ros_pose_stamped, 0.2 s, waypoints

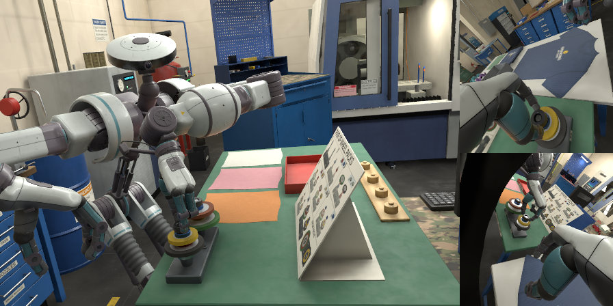R 582 -656 224, 0 -1 -100, 32 95 -1, 58, tips 21 18 154, 30 97 155, 6 97 155. L 575 -356 145, -1 0 -100, -92 40 0, 19, tips 17 -29 153, 27 -80 155, 9 -56 87. Base. Camera 1184 -946 546, -57 77 -28, 82 57 -11
right_pose: {position: {x: 0.5822, y: -0.6563, z: 0.2243}, orientation: {x: 0.160, y: 0.987, z: -0.003, w: 0.000}}
right_gripper: {position: 0.0584}
right_thumb: {thumb_x: 0.0215, thumb_y: 0.0183, thumb_z: 0.1536}
right_index: {index_x: 0.0303, index_y: 0.0973, index_z: 0.1549}
right_middle: {middle_x: 0.0057, middle_y: 0.0971, middle_z: 0.1548}
left_pose: {position: {x: 0.5745, y: -0.3560, z: 0.1453}, orientation: {x: 0.550, y: -0.835, z: 0.000, w: 0.003}}
left_gripper: {position: 0.0191}
left_thumb: {thumb_x: 0.0166, thumb_y: -0.0286, thumb_z: 0.1530}
left_index: {index_x: 0.0272, index_y: -0.0805, index_z: 0.1548}
left_middle: {middle_x: 0.0087, middle_y: -0.0557, middle_z: 0.0871}
base: {forward: 0.0000, left: 0.0000, turn_left: 0.000}

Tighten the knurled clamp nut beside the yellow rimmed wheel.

right_pose: {position: {x: 0.5820, y: -0.6562, z: 0.2245}, orientation: {x: 0.160, y: 0.987, z: -0.004, w: 0.000}}
right_gripper: {position: 0.0588}
right_thumb: {thumb_x: 0.0215, thumb_y: 0.0181, thumb_z: 0.1537}
right_index: {index_x: 0.0302, index_y: 0.0975, index_z: 0.1549}
left_pose: {position: {x: 0.5746, y: -0.3557, z: 0.1453}, orientation: {x: 0.550, y: -0.835, z: -0.001, w: 0.003}}
left_gripper: {position: 0.0000}
left_thumb: {thumb_x: 0.0115, thumb_y: -0.0441, thumb_z: 0.1520}
left_index: {index_x: 0.0328, index_y: -0.0669, index_z: 0.1518}
left_middle: {middle_x: 0.0087, middle_y: -0.0557, middle_z: 0.0863}
